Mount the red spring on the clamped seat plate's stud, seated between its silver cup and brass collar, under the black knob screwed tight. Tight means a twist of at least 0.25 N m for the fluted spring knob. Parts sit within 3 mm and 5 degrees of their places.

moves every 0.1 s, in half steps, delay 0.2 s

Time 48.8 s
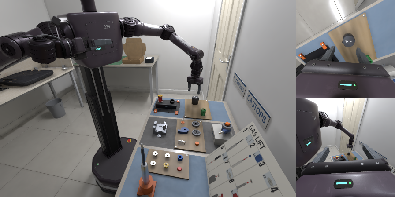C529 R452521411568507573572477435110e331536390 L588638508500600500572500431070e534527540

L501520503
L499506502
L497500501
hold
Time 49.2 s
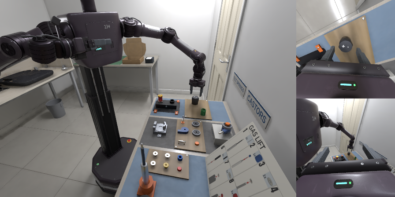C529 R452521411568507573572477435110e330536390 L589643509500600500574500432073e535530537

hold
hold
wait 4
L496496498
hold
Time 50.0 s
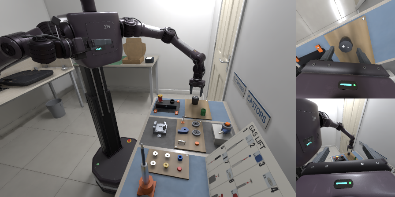C529 R452521411568507573572477435110e331536390 L589643509500600500574500432073e535530537

hold
L497502501
L497526501
L496548498500502500500
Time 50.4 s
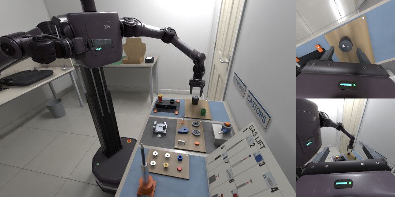C529 R452521411568507573572477435110e331536390 L589643509500600500574500432073e535530537

L496552498
L498544499500500500460
L497526501500500500460
L498508499500500500460
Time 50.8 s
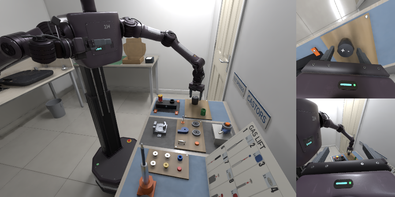C529 R452521411568507573572477435110e331536389 L589655508500600500573500432073e535537530

L497500501
L496498500500500500460
L496498500500500500490
L497498501500500500490
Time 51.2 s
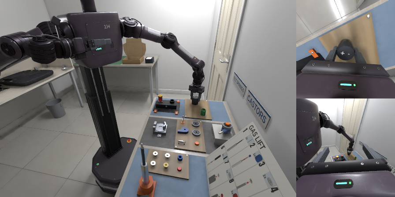C529 R452521411568507573572477435110e330536390 L589655508500600500573500432053e534538529

L497498501500500500490
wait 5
L497472501
L493444501500498500500
L471430502500490500500
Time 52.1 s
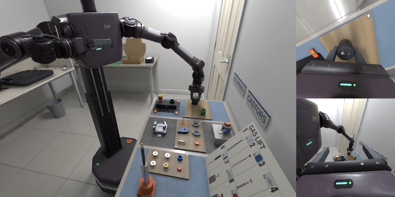C529 R452521411568507573572477435110e330536390 L589655508499600500573500432053e535537530

L443430501500482500500
L419442501500474500500
L403460501500468500500
L397470500500466500500
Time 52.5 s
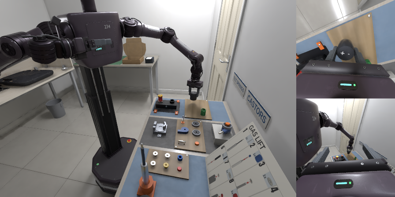C529 R452521411568507573573477435110e331536390 L581641508500600500580500439053e531526547

L398470498499464502500
L397472500499464502500
L397472500500466500500
L397470500500466500500
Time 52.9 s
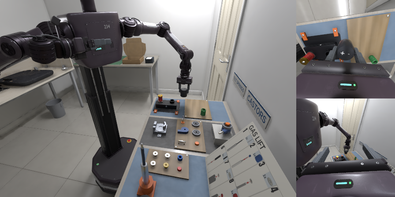C529 R452521411568507573573477435110e331536389 L559634508500600500593500463053e525519559

L397470500499466502500
L398472503499466502500
L403472502500466500500
L414476501500470500500
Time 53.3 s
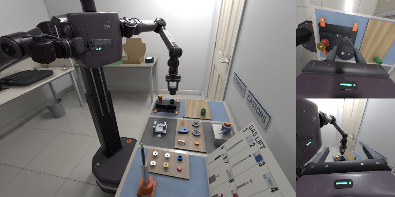C529 R452521411568507573573477435110e331536389 L537628508500600500599500488053e519512566

L429484501499476502500
L452496500499484502500
L470508500500490500500
L484518502
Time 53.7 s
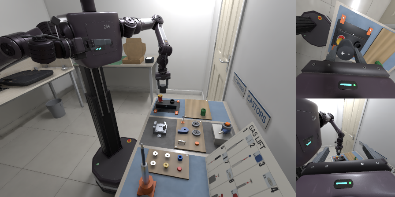C529 R451521411568507573573477435110e331536389 L520624508500600500600500508053e516509568

L493520501500498500500
L497512501
L497504501
hold
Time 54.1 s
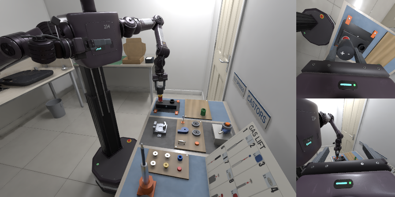C529 R452521411568507573572477435110e331536389 L517628508500600500599500512053e518511567

hold
hold
hold
hold
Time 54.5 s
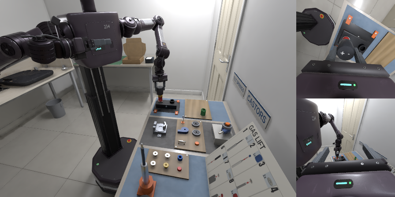C529 R452521411568507573572477435110e331536389 L517628508500600500599500512053e518511567

hold
L499500502
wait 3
L500520500500500500507
L500538500
L500536500
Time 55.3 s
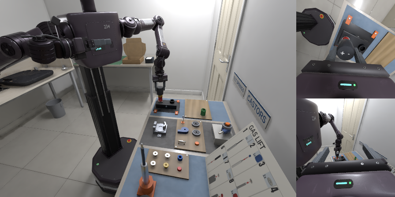C529 R452521411568507573572477435110e331536389 L517628508500600500599500512053e518512566

L500522500500508500500
L497510501500546500500
L499504502499586497500
L499504502500606500500
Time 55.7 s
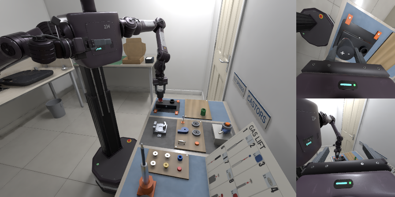C529 R452521411568507573572477435110e331536389 L517635508499600500600501505054e520515564

L501504503500610500500
L501504503500610500500
L501504503500610500500
L501504503500610500500
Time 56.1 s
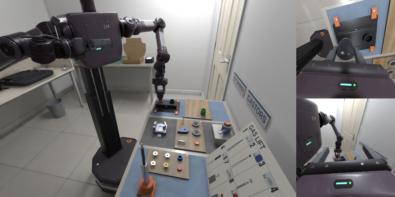C529 R451521411568507573572477435110e331536389 L517635508500600501575500434053e520515564

L503504503500610500500
L503504503500610500500
L503504503500610500500
L504502502500612500500
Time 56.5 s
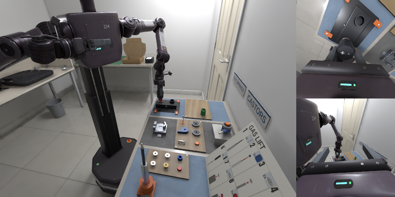C529 R451521411568507573572477435110e331536389 L517635509500600500492500400053e520515565

L504502502500612500500
L504502502498610499500
L504500502498610499500
L504500500500610500500
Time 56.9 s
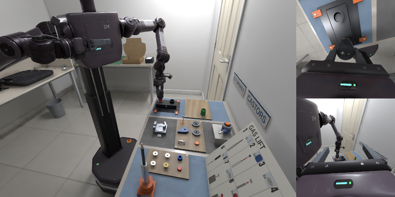C529 R451521411568507573572477435110e331536389 L517635509500600500428500431053e520515565

L504498500500610500500
L504496500500610500500
L504496500500610500500
L504494500500610500500
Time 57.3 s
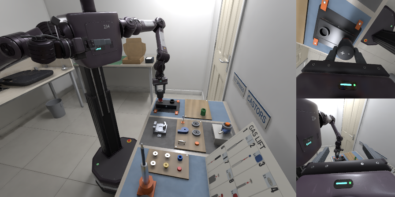C529 R451521411568507573572477435110e331536389 L517635509500600500401500517053e520515565

L503494497500604500500
L503494499500566500500
hold
L503494499500504500500
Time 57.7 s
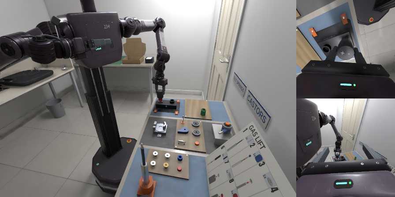C529 R452521411568507573572477435110e331536389 L517635509500600500432500574053e520515565

hold
L503494499500500500510
L503494499500500500509
L501496498
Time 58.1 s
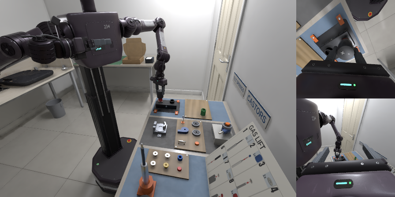C529 R452521411568507573572477435110e331536389 L517635509500600500435500576053e520514565

L497498501500496500500
L495502502500488500500
L497502503500454500500
L497500501500418500500
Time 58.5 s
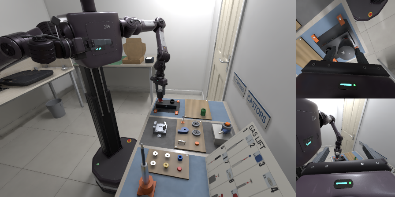C529 R452521411568507573572477435110e331536389 L517635509500600500432500574062e520514565

L497498501500400500500
L497498501500396500500
L499500502500392500500
L499500502500392500500
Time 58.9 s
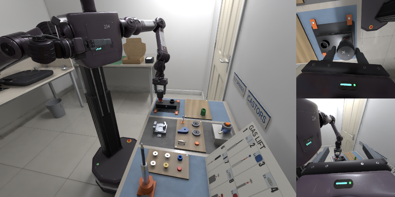C529 R452521411568507573572477435110e331536389 L517635509500600500401500513062e520514565

L497498501500394500500
L497498501500392500500
L499500502500392500500
L500500500500392500500
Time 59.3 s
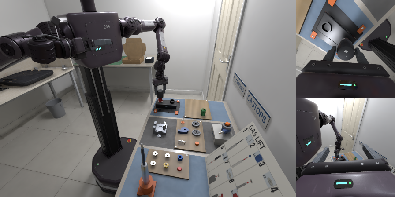C529 R452521411568507573572477435110e331536389 L517635509500600500416500446062e520514565

L498498499500392500500
L497498501500394500500
L499500502501394498500
L499500502501392498500
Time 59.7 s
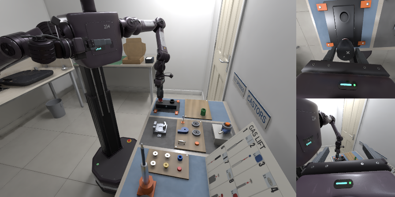C529 R452521411568507573572477435110e331536389 L517635509500600500492500400062e520515565

L497498501500392500500
L497498501500392500500
L499500502500392500500
L499500502500392500500
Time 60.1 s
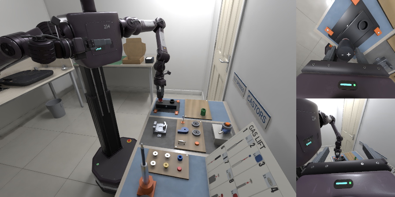C529 R452521411568507573572477435110e331536389 L517635509500600500559500419062e520515564

L498498499500394500500
L498498499500394500500
L498500499500392500500
L497500501500392500500
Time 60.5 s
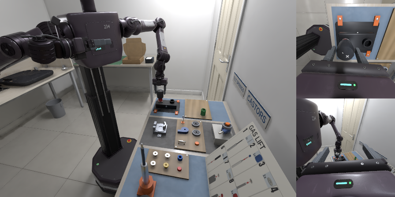C529 R452521411568507573572477435110e331536389 L517635509500600501599500487062e520515564

L497498501500392500500
L499498502500392500500
L499500502500394500500
L499500502500394500460
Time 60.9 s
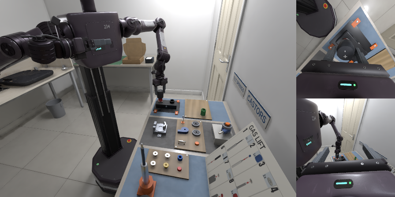C529 R452521411568507573572477435110e331536389 L517635509499600501577500564062e520515564

L500498500501392498460
L499498502501406498460
L497500501498482499500
L497500501498564499500
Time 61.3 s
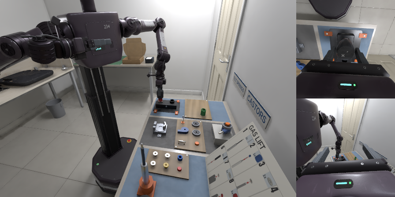C529 R452521411568507573572477435110e331536389 L518635509500600501508499600062e520515564

L497498501500600500460
L497498501500608500490
L497498501500608500490
L499498502500608500490
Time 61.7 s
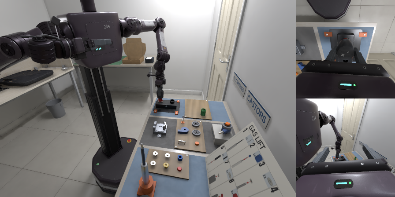C529 R452521411568507573572477435110e331536389 L517635509500600500550500587053e520515564

L499498502500608500500
L499498502500606500500
L499498502500606500500
L499498502500608500500
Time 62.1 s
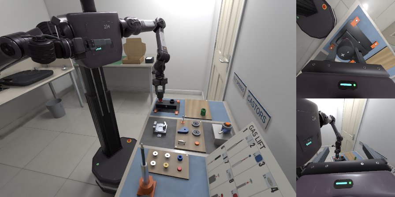C529 R451521411568507573572477435110e331536389 L517635508500600500597500523053e520515564

L501498503500608500500
L501498503500608500500
L501498503500608500500
L501498503500608500500
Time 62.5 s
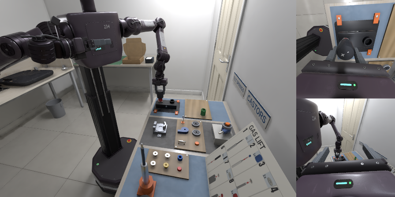C529 R451521411568507573572477435110e331536389 L517635508500600500578500437053e520515564

L501498503500606500500
L501498503500606500500
L502498501500608500500
L502498501500608500500
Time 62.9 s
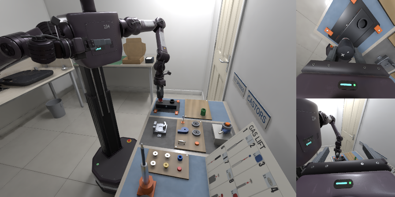C529 R451521411568507573572477435110e331536389 L517635509500600500518500402053e520515564

L502498501500608500500
L502498501500606500500
L502498501500606500500
L500498500500608500500
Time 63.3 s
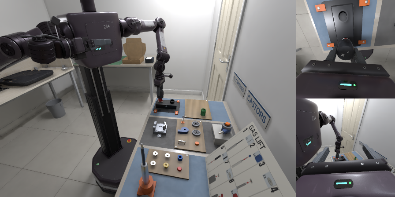C529 R452521411568507573572477435110e331536389 L517635509500600500441500419053e520515564

L501498498500608500500
L501498498500608500500
L500498500500608500500
L500498500500606500510
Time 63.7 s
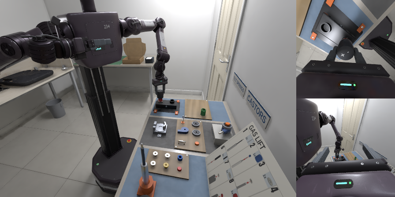C529 R452521411568507573572477435110e331536389 L517635509500600500401500487053e520515564

L498498499500606500500
L498498499500600500500
L498498499500564500500
hold
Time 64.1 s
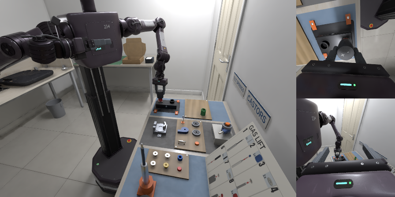C529 R452521411568507573572477435110e331536389 L517635509500600500427500569063e520515564

hold
hold
hold
hold
L499500502500456500500
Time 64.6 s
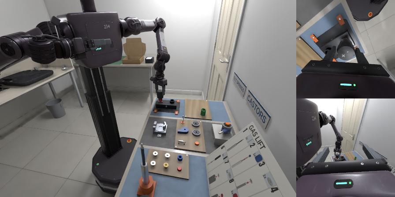C529 R452521411568507573572477435110e331536389 L517635509500600500435500576063e520515564

L499500502500410500500
L497500501500394500500
L498498499500394500500
L500498500498394499500
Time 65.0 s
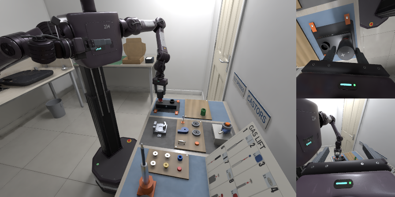C529 R452521411568507573572477435110e331536389 L517635509500600500405500532063e520515564

L499498502498392499500
L497500503500392500500
L498500499500392500500
L500498500500392500500
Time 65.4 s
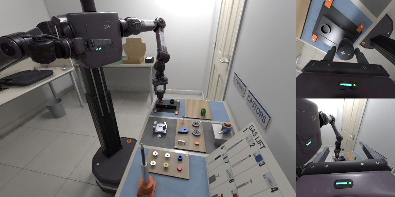C529 R452521411568507573572477435110e331536389 L517635509500600500417500445063e520514564

L499498502500394500500
L497500501500394500500
L497500501500392500500
L499498502500392500500
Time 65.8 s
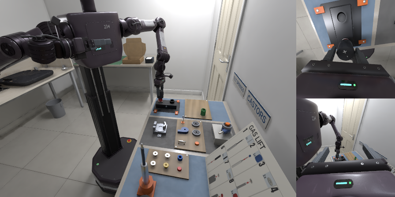C529 R452521411568507573572477435110e331536389 L517635509500600500473500404063e520514564

L499498502500392500500
L497500501500394500500
L497500501500394500500
L499498502500392500500
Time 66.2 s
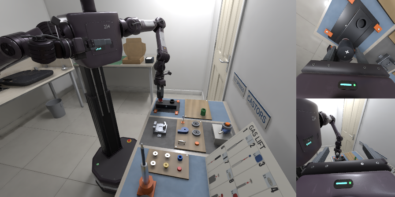C529 R452521411568507573572477435110e331536389 L517635509500600500551500414063e520515564

L499498502500392500500
L497498501500394500500
L498500499500394500500
L498500499500392500500
